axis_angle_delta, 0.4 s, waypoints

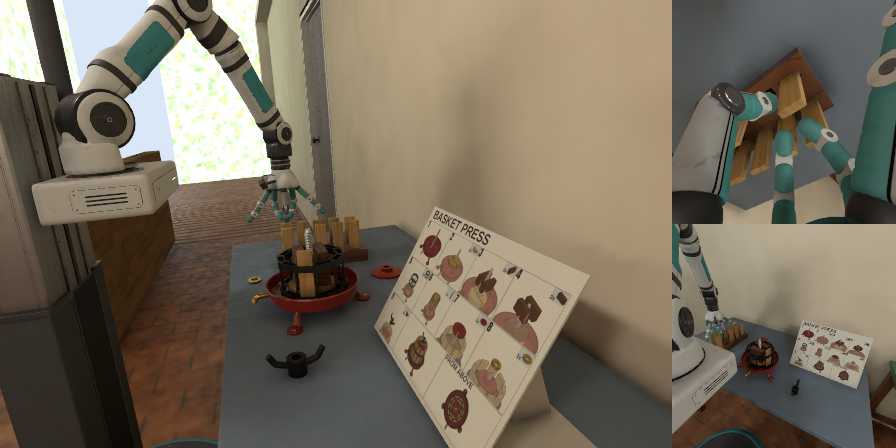R 446 317 174, 0 -1 -100, 5 100 -1, 28, tips 0 -22 146, 109 -35 133, 13 18 146, -13 18 146, -113 -37 129. Base. Camera 355 -943 470, 19 95 -26, 97 -21 -7

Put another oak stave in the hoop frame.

position: 0.0 1.5 -1.2; rotation: 0.95 -0.12 0.29 0.5; gripper: 2.8; thumb: 0.0 0.1 0.0; index: 0.4 -0.1 -0.4; middle: 0.1 0.1 0.0; ring: 0.0 0.1 0.0; little: 0.0 -0.1 0.0
base: 0.0 0.0 0.0
